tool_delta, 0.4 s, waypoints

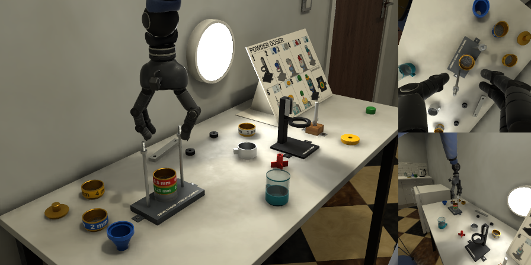R -88 413 934, 0 100 0, -97 -1 25, 67, tips 0 -45 176, 15 44 178, -15 44 178. Base. Camera 604, -1 41 91, 100 2 0

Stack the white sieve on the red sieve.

R422477475501500500501t500500500i500500500m500500500 B500500500
